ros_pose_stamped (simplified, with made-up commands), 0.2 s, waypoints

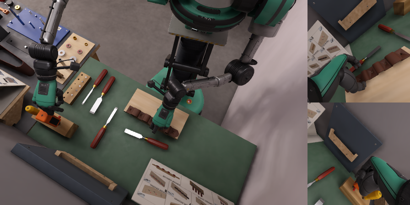R 563 -456 1055, 16 5 -99, 98 7 16, 0, tips 21 44 81, 17 47 124, 6 44 74, -10 40 66, -22 38 60. L 480 -84 904, 0 0 -100, -97 24 0, 50, tips 15 -14 124, 23 -79 125, 7 -79 125, -10 -40 66, -21 -39 59. Base. Camera 679 -84 1732, -33 -5 -94, -25 97 4
right_pose: {position: {x: 0.5631, y: -0.4556, z: 1.0554}, orientation: {x: 0.676, y: 0.732, z: 0.073, w: 0.042}}
right_gripper: {position: 0.0000}
right_thumb: {thumb_x: 0.0214, thumb_y: 0.0444, thumb_z: 0.0805}
right_index: {index_x: 0.0174, index_y: 0.0474, index_z: 0.1244}
right_middle: {middle_x: 0.0062, middle_y: 0.0437, middle_z: 0.0741}
right_ring: {ring_x: -0.0096, ring_y: 0.0402, ring_z: 0.0661}
right_little: {little_x: -0.0219, little_y: 0.0383, little_z: 0.0597}
left_pose: {position: {x: 0.4803, y: -0.0835, z: 0.9038}, orientation: {x: -0.618, y: 0.786, z: 0.000, w: 0.001}}
left_gripper: {position: 0.0504}
left_thumb: {thumb_x: 0.0148, thumb_y: -0.0138, thumb_z: 0.1240}
left_index: {index_x: 0.0235, index_y: -0.0790, index_z: 0.1255}
left_middle: {middle_x: 0.0067, middle_y: -0.0793, middle_z: 0.1252}
left_ring: {ring_x: -0.0098, ring_y: -0.0403, ring_z: 0.0659}
left_little: {little_x: -0.0214, little_y: -0.0395, little_z: 0.0594}
base: {forward: 0.0000, left: 0.0000, turn_left: 0.000}

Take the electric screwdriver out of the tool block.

right_pose: {position: {x: 0.6042, y: -0.5160, z: 1.0864}, orientation: {x: 0.757, y: 0.653, z: 0.002, w: 0.000}}
right_thumb: {thumb_x: 0.0214, thumb_y: 0.0444, thumb_z: 0.0813}
right_index: {index_x: 0.0173, index_y: 0.0474, index_z: 0.1244}
right_middle: {middle_x: 0.0065, middle_y: 0.0436, middle_z: 0.0745}
right_ring: {ring_x: -0.0098, ring_y: 0.0398, ring_z: 0.0670}
right_little: {little_x: -0.0221, little_y: 0.0384, little_z: 0.0600}
left_pose: {position: {x: 0.4805, y: -0.0833, z: 0.9033}, orientation: {x: -0.616, y: 0.788, z: 0.000, w: -0.003}}
left_gripper: {position: 0.0502}
left_thumb: {thumb_x: 0.0149, thumb_y: -0.0135, thumb_z: 0.1238}
left_index: {index_x: 0.0234, index_y: -0.0791, index_z: 0.1255}
left_middle: {middle_x: 0.0066, middle_y: -0.0786, middle_z: 0.1251}
left_ring: {ring_x: -0.0099, ring_y: -0.0403, ring_z: 0.0656}
left_little: {little_x: -0.0213, little_y: -0.0395, little_z: 0.0595}
base: {forward: 0.0001, left: 0.0000, turn_left: 0.000}
